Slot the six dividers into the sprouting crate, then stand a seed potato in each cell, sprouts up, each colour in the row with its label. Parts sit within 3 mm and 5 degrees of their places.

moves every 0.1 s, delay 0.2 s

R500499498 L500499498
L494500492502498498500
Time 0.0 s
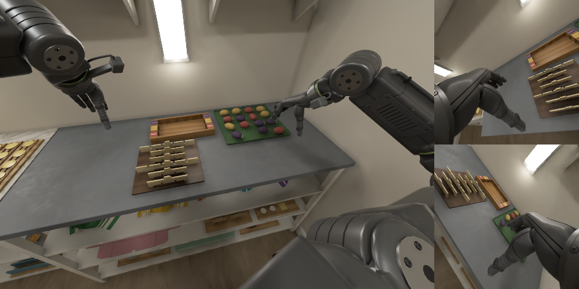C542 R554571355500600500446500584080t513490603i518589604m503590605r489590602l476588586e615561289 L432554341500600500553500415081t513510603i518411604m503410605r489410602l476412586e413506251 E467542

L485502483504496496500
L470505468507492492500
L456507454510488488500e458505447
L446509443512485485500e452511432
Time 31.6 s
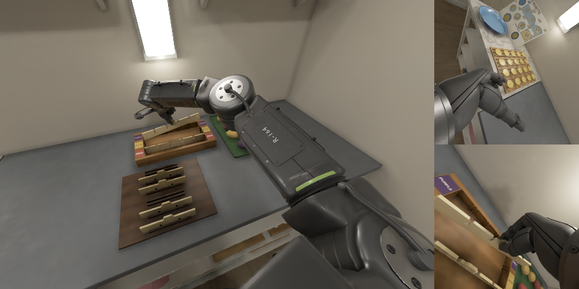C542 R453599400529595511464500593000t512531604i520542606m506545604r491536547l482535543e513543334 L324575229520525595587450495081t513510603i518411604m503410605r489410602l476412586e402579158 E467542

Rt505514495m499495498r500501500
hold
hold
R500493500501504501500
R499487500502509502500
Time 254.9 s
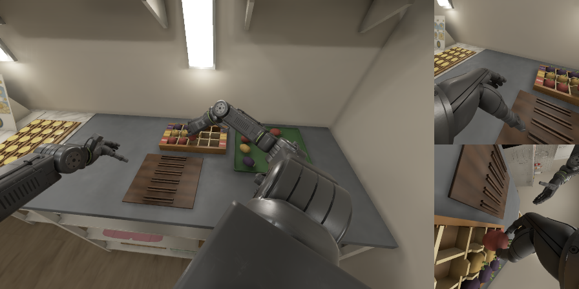C545 R473626399457573553423500436018t513519604i513561605m506538553r492536547l481535543e555596335 L415610352549580535565493424081t513510603i518411604m503410605r489410602l476412586e411554245 E446545

R501527501497500506500t503520494
R501529499
R501524498
R501517498
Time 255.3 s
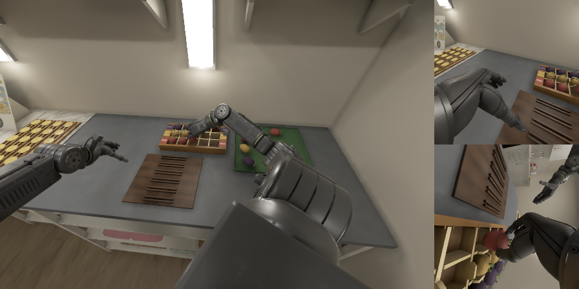C545 R473632400452572551423494436018t514519604i513561605m506538553r492536547l481535543e552600333 L415610352549580535565493424081t513510603i518411604m503410605r489410602l476412586e411554246 E446545

R500509498
hold
hold
hold
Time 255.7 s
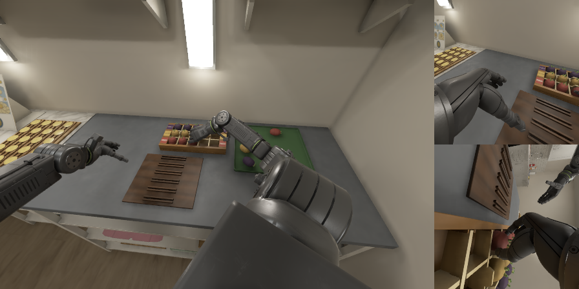C545 R473638400452572550423493436018t514519604i513561605m506538553r492536547l481535543e551602332 L415610352549580535565494424081t513510603i518411604m503410605r489410602l476412586e411554246 E446545

hold
Rt501510498i501490498
Rt501500500i500499500
Rt500499500i500501500
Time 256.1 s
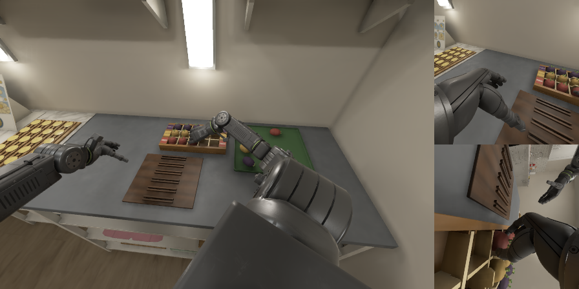C545 R473638400452572550423494436019t514519604i513562605m506538553r492536547l481535543e551602332 L415610353549580536565494424081t513510603i518411604m503410605r489410602l476412586e411555246 E446545

Rt500499500i500501500
Rt500498500i500501500
Rt501498500i501502500
Rt500490500i500508500m500499503r500500502l500499503
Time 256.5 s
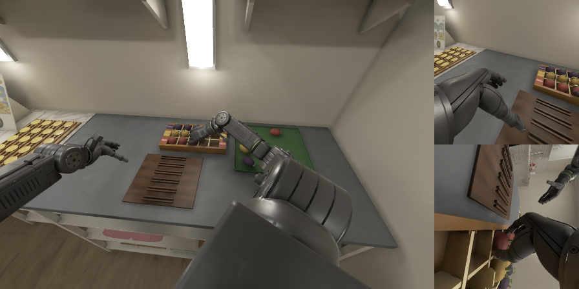C545 R473639400452572550423494436022t513517604i513564605m506538553r492536547l481535543e551602332 L415610353549580535565493424081t513510603i518411604m503410605r489410602l476412586e411554246 E446545

Ri500510500m500498506r500499503l500499502
Rt499493500i499505500m500498506r500499506l501498505
Rm500500505r500499505l500500503
R501492499m500500504l500500503
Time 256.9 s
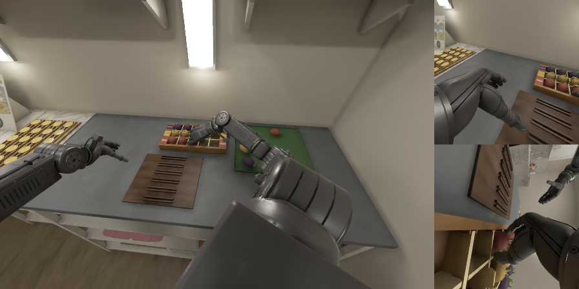C545 R473639400452572550423494436034t513507604i513573606m506536558r492535550l482534546e551602332 L415610352549580535565493424081t513510603i518411604m503410605r489410602l476412586e411554246 E446545

R501480499i500499500r500500502
R510469495501499500500
R525463487503498499500r500499502l501499502
R543467477505497497500
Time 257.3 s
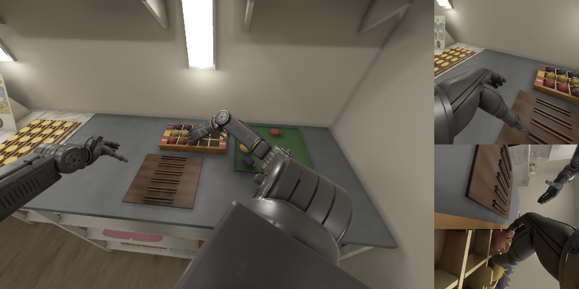C545 R473635400452572551423494436035t513506604i512572605m506536562r492534554l481534548e553601332 L415610352549580535565493424081t513510603i518411604m503410605r489410602l476412586e411554245 E446545

R558477469507496496500
R567487464508496496500
R571494463509495496500
R573498463509495495500
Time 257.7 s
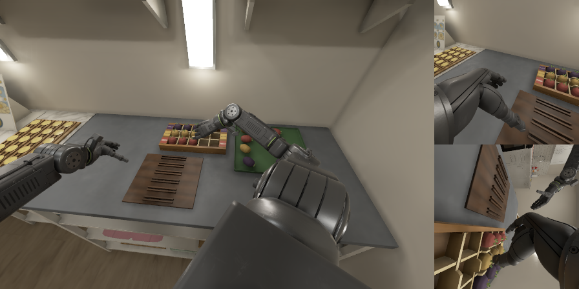C545 R491625391453570554425501433035t513506604i512572605m506536562r492533556l482533550e570597324 L415609352549580535565493424081t513510603i518411604m503410605r489410602l476412586e410554246 E446545

R574501463509495495500e543495447
R575503463509495494500e541488445
R575505463509495494500e535488444
R573508464509495495500e526492444
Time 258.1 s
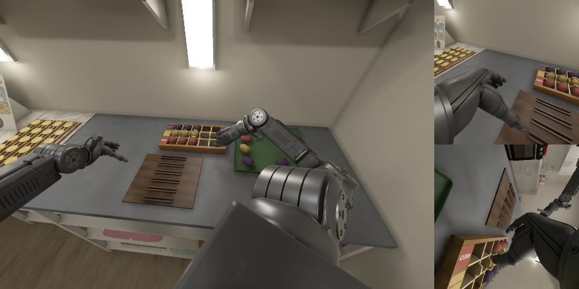C545 R512624380453566558429511430035t513506604i512572605m506536562r492533556l482533550e585596306 L415609353549579535565493424081t513510603i518411604m503410605r489410602l476412586e410555246 E446545

R570513466509496495500e518496446
R556520474507497496500
R535527485504498497500
R517526493502499498500
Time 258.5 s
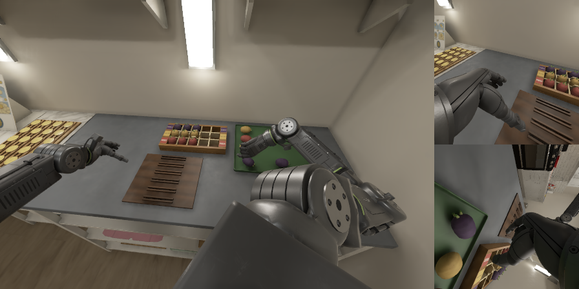C545 R538628368454562563434524429035t513506604i512572605m506536562r492533556l482533550e592595287 L415609353549579536565494424081t513510603i518411604m503410605r489410602l476412586e410555246 E446545

R506518498
hold
hold
hold
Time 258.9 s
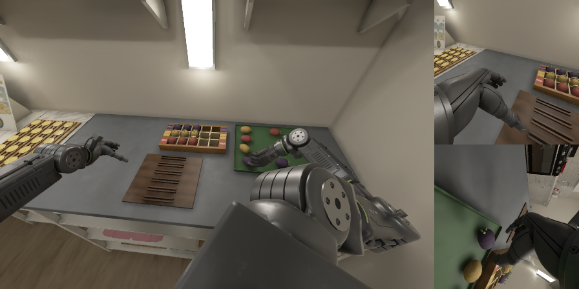C545 R542635367454562564435526428035t513506604i512572605m506536562r492533556l482533550e591596285 L415610353549580535565493424081t513510603i518411604m503410605r489410602l476412586e410555246 E446545

hold
hold
hold
R497510503
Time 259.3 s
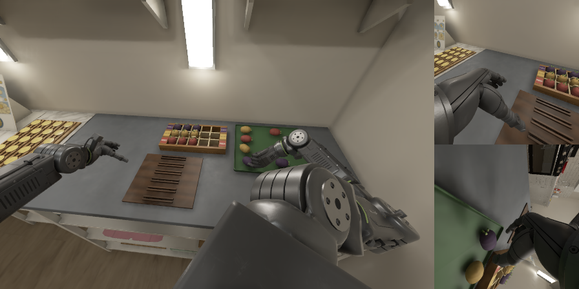C545 R542636367454562564435526428035t513506604i512572605m506536562r492533556l482533550e591596285 L415609353549580536565494424081t513510603i518411604m503410605r489410602l476412586e410555246 E446545

R494521506
R492528509
R492527508
R495518505
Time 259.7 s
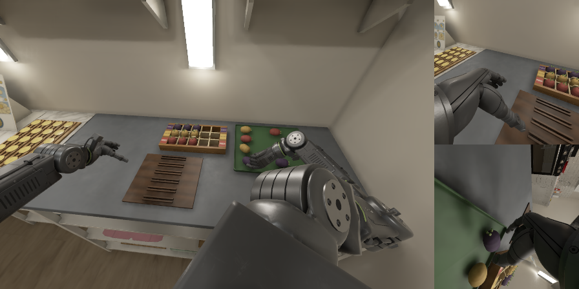C545 R540641369454562564435526428035t513506604i512572605m506536562r492533556l482533550e589599287 L415609353549580536565494424081t513510603i518411604m503410605r489410602l476412586e410555246 E446545

hold
hold
hold
hold
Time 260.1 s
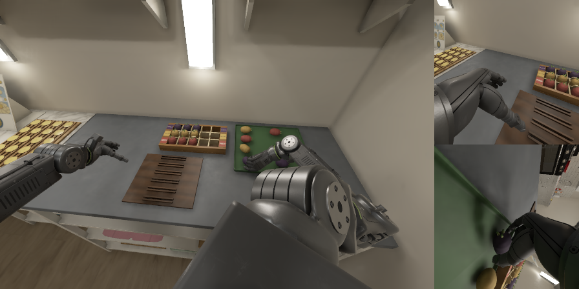C545 R539646370454562564435526428035t513506604i512572605m506536562r492533556l482533550e588601289 L415610353549580536565494424081t513510603i518411604m503410605r489410602l476412586e410555246 E446545

hold
Rt500505500i500496500
hold
Rt500505500i500495500
Rt500504500i500495500
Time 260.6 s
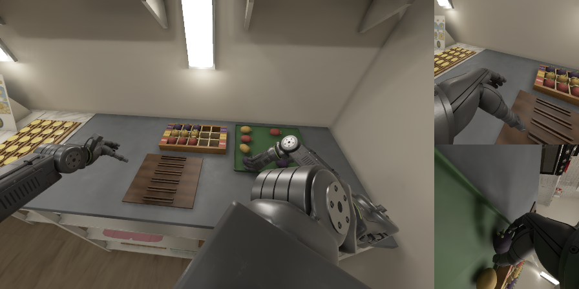C545 R539646370454562564435526428029t513510604i512568605m506536562r492533556l482533550e588601289 L415610353549580535565493424081t513510603i518411604m503410605r489410602l476412586e410555246 E446545

Rt500504500i500495500
Rt500504500i500495500
Rt500504500i500497500
Ri501495499
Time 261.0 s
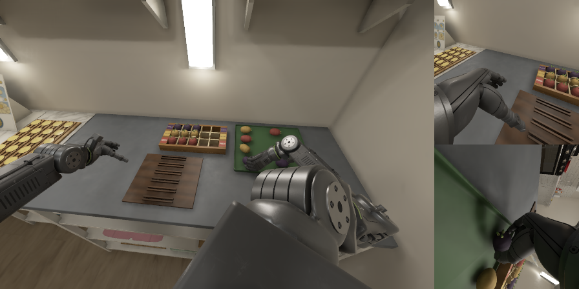C545 R539646370454562564435526428024t513514605i512564606m506536562r492533556l482533550e588601289 L415610353549580536565494424081t513510603i518411604m503410605r489410602l476412586e410555246 E446545

Rt500511498i501488497m500500498r500500498l500500498
Rt501518496i502481495m500500497
R500495499t501520495i502481495r500500497l501500498
R500487499t502521495i503481495m500500497l501500498
R500478499500503500500t501520495m500500497r500500498
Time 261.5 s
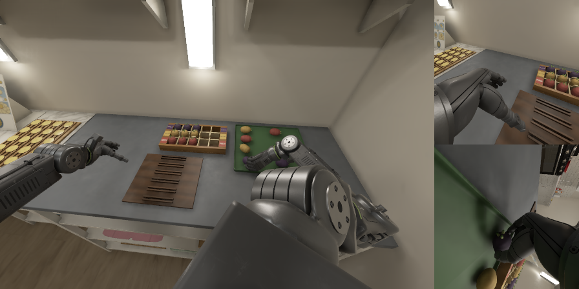C545 R539646370454562564435526428022t513515604i512562605m506536560r492533554l482533549e588601289 L415610353549580535565494424081t513510603i518411604m503410605r489410602l476412586e410555246 E446545

R499471499500508500500i503480495r500500498l500500498
R499474500500517500500m500500497r500500498l500500498e506495486
R498484502500527500500e503499479
R498493503501534501500m500500498r500500498l500500498e499504475
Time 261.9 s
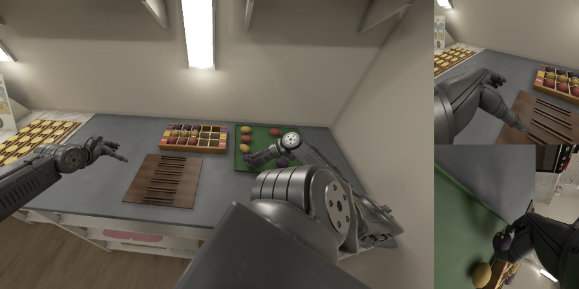C545 R539639371458562566431526432021t513515604i513562605m506536557r492533551l483533546e590599286 L415610353549580535565493424081t513510603i518411604m503410605r489410602l476412586e410555246 E446545

R497498503501538501500e495509475
R497500504501539501500m500501499r500501498l500501499
R496500504501538501500
R497505504501534501500e476527484
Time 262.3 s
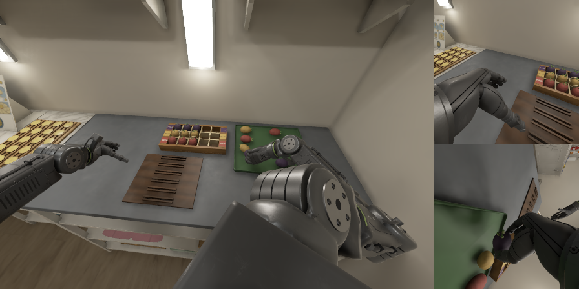C545 R540637373487562577411526463021t513515604i513562605m506536554r492533549l482533544e589601278 L415610353549580535565493424081t513510603i518411604m503410605r489410602l476412586e410555246 E446545

R498514503501527501500
R499521502501519500500t502519496m500501499r499501499l500501499
R499523500
R499518499
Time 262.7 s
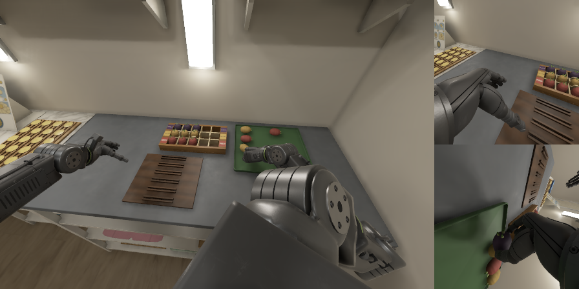C545 R540640374515562577403525499022t513515604i513562605m506537554r492534548l482534544e581609274 L415610353549580536565493424081t513510603i518411604m503410605r489410602l476412586e411555246 E446545

R500510498500501500500
hold
Rr500501499
hold
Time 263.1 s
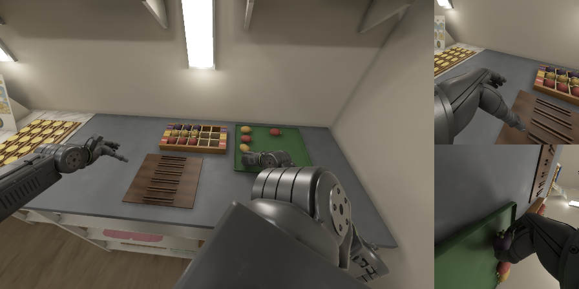C545 R540646374520562576403526505022t513515604i513562605m506538553r491535548l482535543e578611272 L415610353549580535565494424081t513510603i518411604m503410605r489410602l476412586e411555246 E446545

hold
R500499499t501510498i501490498
Rt500501500i500499500r500499500
Rt500499500i500501500
Rt500499500i500501500
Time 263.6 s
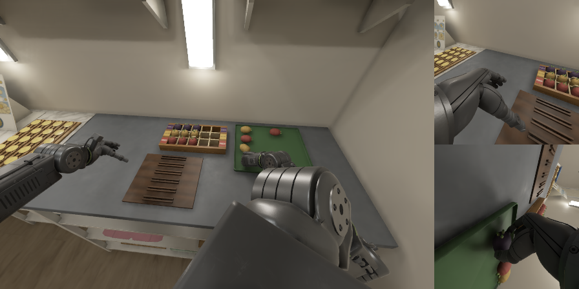C545 R540646375520562576403526505023t514514604i513563605m506538553r491535547l482535543e578611272 L415610353549580535565494424081t513510603i518411604m503410605r489410602l476412586e411555246 E446545

Rt500498500i500502500
Rt500497500i500502500
Rt500492500i500508500m500499503r500500503l500500502
Rt499494500m500498506r500499503l500499503
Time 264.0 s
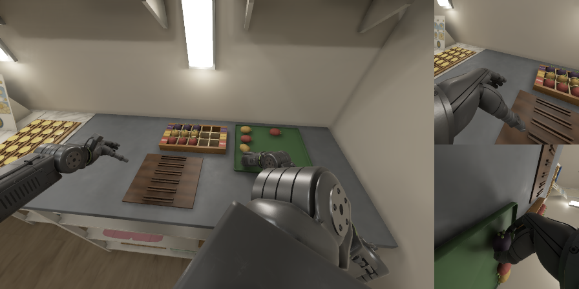C545 R540646375520562576403526505028t514511604i513566605m506538553r492535547l482535543e578611273 L415610353549580536565494424081t513510603i518411604m503410605r489410602l476412586e411555246 E446545

Rm500498506r500499506l500498505
Rm500500505
Rm500501504l500500502
Rr500500502l501500501
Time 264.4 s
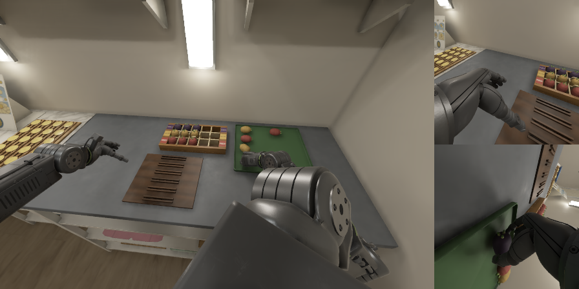C545 R540646375520562576403526505036t513506604i513572605m506536560r492533553l482533548e578611273 L415610353549580536565494424081t513510603i518411604m503410605r489410602l476412586e411555246 E446545

R501499496497499505500i499500500l501500501
R502500491493497514500
R503500490491497518500r500500501l500500501
Rl500500501
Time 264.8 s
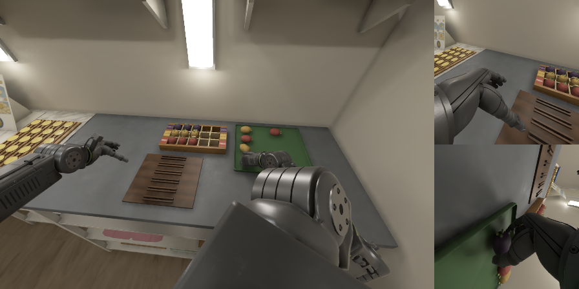C545 R540646374516565574402520503036t513506604i512572605m506537562r492533555l482533549e580610273 L415610353549580535565493424081t513510603i518411604m503410605r489410602l476412586e411555246 E446545

R502499496497499507500
R500499498
hold
hold
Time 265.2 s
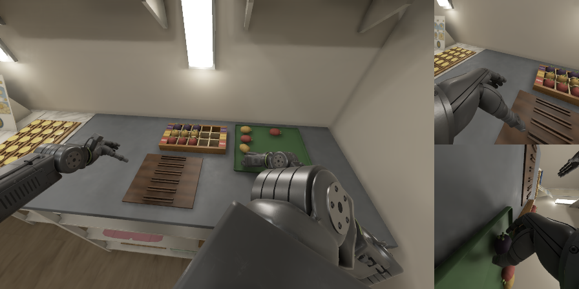C545 R540646372506570571400509500036t513506604i512572605m506537562r492533555l482533550e583607272 L415610353549580535565494424081t513510603i518411604m503410605r489410602l476412586e410555246 E446545

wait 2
Rt500505500i500495500
hold
Ri500495500
Rt500504500i500495500
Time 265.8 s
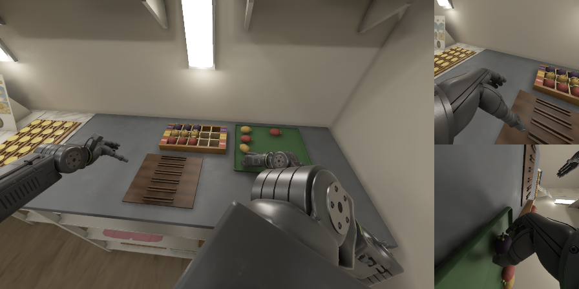C545 R540646372506571571400508500031t513509605i512569605m506537562r492533555l482533550e583607272 L415610353549580536565494424081t513510603i518411604m503410605r489410602l476412586e411555246 E446545

Rt500504500i500495500
Rt500504500i500495500
Rt500504500i500495500
Rt500504500i500499500
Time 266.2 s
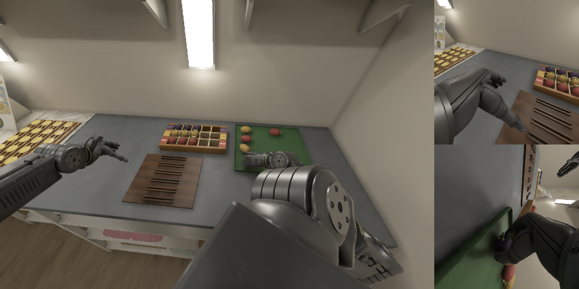C545 R540646372506571571400508500024t513513605i512563605m506537562r492533555l482533550e583607272 L415610353549580536565494424081t513510603i518411604m503410605r489410602l476412586e411555246 E446545

Rt500506499i501494499
Rt501512498i502488497m500500498r500500498l500500498
Rt501517497i502482496m500500497
Ri502483496r500500497l501500498
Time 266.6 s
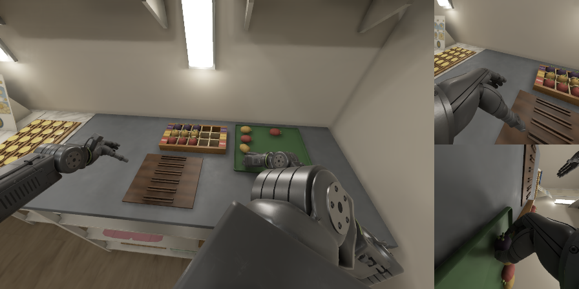C545 R540646372506571571400508500022t513515604i513562605m506537561r492533555l482533549e583607272 L415610353549580536565494424081t513510603i518411604m503410605r489410602l476412586e411555246 E446545

Rt501518496i502482496m500500497l501501498
Rt501519495i502482495r500500498
Rm500500497r500500498l500500498
Rt501519496i503481495r500500498l500500498
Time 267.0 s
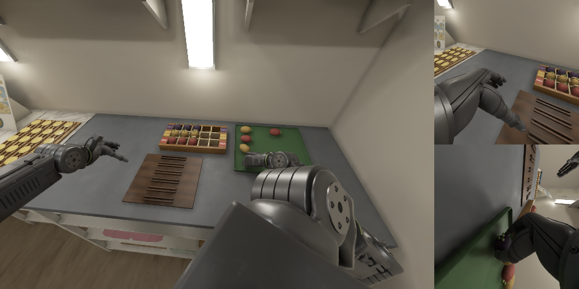C545 R540646372506571571400508500021t513515604i512561605m506537558r492533552l483534547e583607273 L415610353549580536565494424081t513510603i518411604m503410605r489410602l476412586e411555246 E446545

R500494499t501520496m500500498r500500498
R500486499m500500498r500500498l500500498
R498472501499501501500m500500498r500501498
R494457505496504504500e505496514
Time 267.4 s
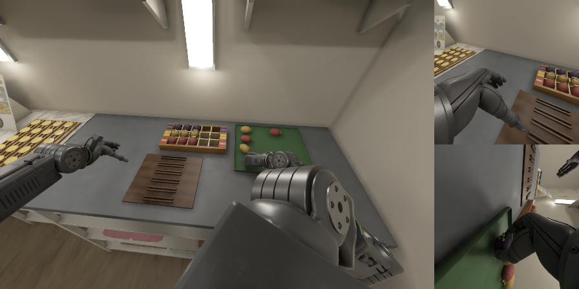C545 R540644372506571571400508500020t513516605i513561605m506537555r492533549l482534544e583607273 L415610353549580535565493424081t513510603i518411604m503410605r489410602l476412586e411555246 E446545

R486452514490509509500i502480494m500501498r500501499l500501499e500500530
R475458527482516516500
R466469538476522522500
R462476544472525526500r500501499
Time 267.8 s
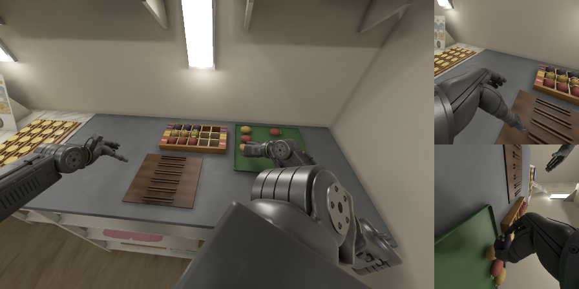C545 R535631376505578562400500509021t513516605i513560605m506538553r492534548l482534543e583607281 L415609353549580536565494424081t513510603i518411604m503410605r489410602l476412586e410555246 E446545

R461480544471526527500
R461481544471526527500
R462484543471526526500
R462486543472526526500
